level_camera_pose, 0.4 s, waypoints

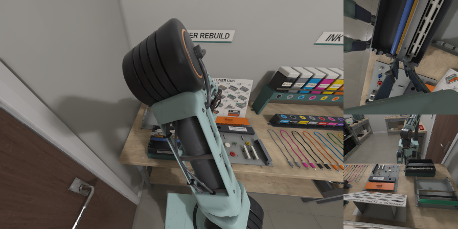R 162 555 396, 0 100 0, -52 0 86, 15. Base. Camera 1561, 0 70 71, 100 0 0
R540639349500600500448500586015 B500500500

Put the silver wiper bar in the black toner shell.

R537631353500600499436500577026
